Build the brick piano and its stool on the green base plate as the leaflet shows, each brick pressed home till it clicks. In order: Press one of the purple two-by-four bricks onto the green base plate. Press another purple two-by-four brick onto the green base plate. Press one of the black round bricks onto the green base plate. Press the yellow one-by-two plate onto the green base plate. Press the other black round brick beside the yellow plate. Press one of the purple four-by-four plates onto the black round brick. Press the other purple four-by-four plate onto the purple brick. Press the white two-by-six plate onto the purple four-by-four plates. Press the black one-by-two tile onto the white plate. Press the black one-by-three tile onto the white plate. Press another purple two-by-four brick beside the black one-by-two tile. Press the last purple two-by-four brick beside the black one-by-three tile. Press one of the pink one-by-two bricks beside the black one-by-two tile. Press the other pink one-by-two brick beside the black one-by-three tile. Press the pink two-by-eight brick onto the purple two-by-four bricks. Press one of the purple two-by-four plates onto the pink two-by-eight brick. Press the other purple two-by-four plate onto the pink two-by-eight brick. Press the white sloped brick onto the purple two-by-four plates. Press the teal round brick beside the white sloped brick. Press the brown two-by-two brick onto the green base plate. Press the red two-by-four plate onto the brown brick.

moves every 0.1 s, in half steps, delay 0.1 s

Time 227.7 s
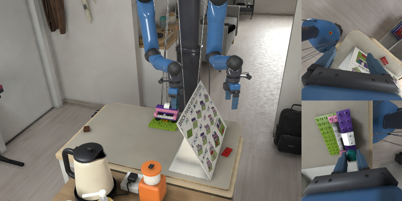C530 R516712599499600500535500594030e488661673 L589700581500600500509500400094e579663658

R500520500
hold
hold
R500510500
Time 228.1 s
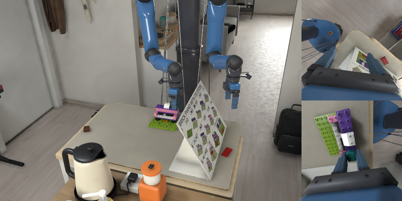C530 R516712599499600500535500594030e488660672 L589700582500600499509499400094e579663658

R500502500500500500510
R500500500500500500507
hold
hold
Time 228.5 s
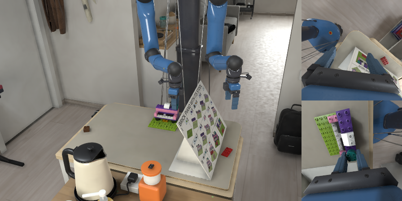C530 R516712599499600500535500594030e488661673 L589700581500600500509500400094e579663658

hold
hold
hold
hold
R500476500
